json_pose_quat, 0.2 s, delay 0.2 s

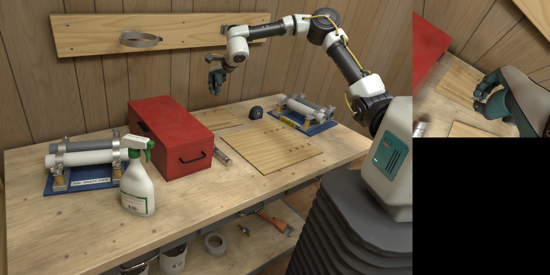R 454 -543 221, 0 0 -100, 34 -94 0, 7, tips 14 33 124, 24 54 125, 6 57 125, -10 43 56, -22 42 51. Base. Camera 646 513 666, -14 -84 -53, -99 11 8
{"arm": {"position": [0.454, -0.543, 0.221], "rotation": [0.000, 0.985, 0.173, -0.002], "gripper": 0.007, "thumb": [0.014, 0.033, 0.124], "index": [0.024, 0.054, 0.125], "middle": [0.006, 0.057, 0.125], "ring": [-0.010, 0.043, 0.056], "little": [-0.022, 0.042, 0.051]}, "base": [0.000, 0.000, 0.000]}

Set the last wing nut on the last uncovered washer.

{"arm": {"position": [0.453, -0.544, 0.222], "gripper": 0.000, "thumb": [0.015, 0.050, 0.118], "index": [0.022, 0.047, 0.122], "middle": [0.005, 0.047, 0.120], "little": [-0.021, 0.041, 0.051]}, "base": [0.086, 0.041, -0.006]}
